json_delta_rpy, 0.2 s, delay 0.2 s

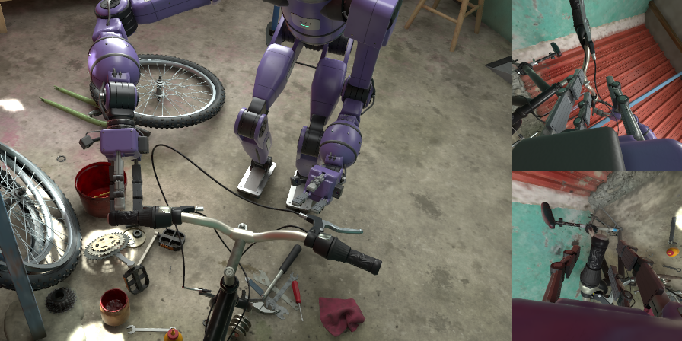R 842 -221 680, 73 36 -59, -58 -15 -80, 64. L 575 169 598, 87 -13 48, -48 2 88, 39. Camera 1585 236 1664, -69 -15 -71, -31 95 10

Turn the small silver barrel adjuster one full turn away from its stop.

{"right": {"position": {"x": -13.2, "y": -6.6, "z": 11.6}}, "left": {"position": {"x": -0.1, "y": -0.1, "z": 0.0}}}
